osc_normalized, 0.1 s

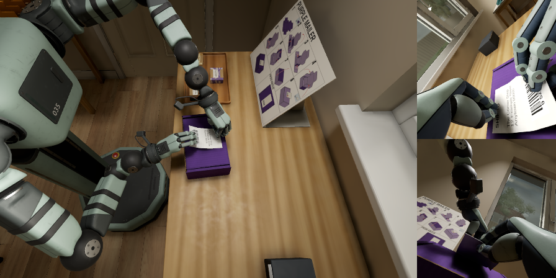R 473 -36 892, 78 47 -41, 51 -11 85, 0, tips 13 38 104, 18 45 105, 4 47 104, -10 44 101. L 563 -18 872, 9 -11 -99, -65 75 -14, 0, tips 11 -34 103, 18 -40 105, 4 -41 105, -11 -42 102. Base. Camera 526 -364 1476, 0 48 -88, 100 -1 0

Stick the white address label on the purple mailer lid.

[0.000, 0.000, 0.000, 0.000, 0.000, 0.000, 1.00, 0.000, 0.000, 0.000, 0.000, 0.000, 0.000, 0.000, 0.000, 0.000, 0.000, 0.000, 0.000, -0.004, -0.003, -0.019, 0.000, 0.000, 0.000, 1.00, 0.000, 0.000, 0.000, 0.000, 0.000, 0.000, 0.000, 0.000, 0.000, 0.000, 0.000, 0.000, 0.000, 0.000, 0.000]
